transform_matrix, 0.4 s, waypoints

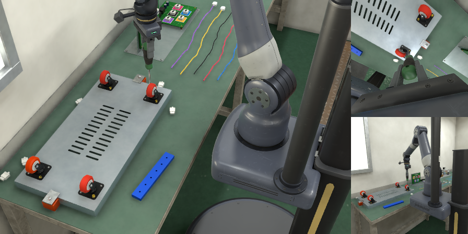R 484 -115 179, 0 0 -100, 75 -66 0, 31. Base. Camera -57 944 1049, 27 -66 -70, -92 -39 0
matrix: 0.656 0.755 0.002 0.484 0.755 -0.656 0.001 -0.115 0.002 0.002 -1.000 0.179; gripper: 0.031
base: 0.000 0.000 0.000

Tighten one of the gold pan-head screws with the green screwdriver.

matrix: 0.569 0.822 0.001 0.484 0.822 -0.569 0.001 -0.115 0.001 0.001 -1.000 0.184; gripper: 0.021
